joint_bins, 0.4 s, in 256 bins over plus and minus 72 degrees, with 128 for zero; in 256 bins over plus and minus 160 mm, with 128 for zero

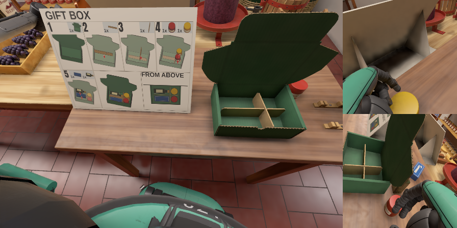R joints 85 54 -67 58 115 -92 -66, 550 -348 153, -17 4 -98, 28 96 -1, 17, tips 15 31 124, 24 63 125, 6 63 125, -10 40 66, -22 39 60. L joints 81 63 -88 48 142 -57 -36, 584 460 53, -8 -50 -86, -99 16 0, 42, tips 15 -8 125, 15 -86 126, 6 -44 74, -10 -40 66, -21 -39 60. Torso joints 228. Base. Head 17 51. Camera 131 22 462, 48 18 -86, 29 -95 -4

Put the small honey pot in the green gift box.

128 128 128 128 128 128 128 45 128 128 128 128 128 128 128 128 128 128 128 128 128 128 128 127 128 128 128 128 128 128 95 128 124 128 128 133 128 128 128 128 128 128 128 128 128 128 128 128 128 128 128 128
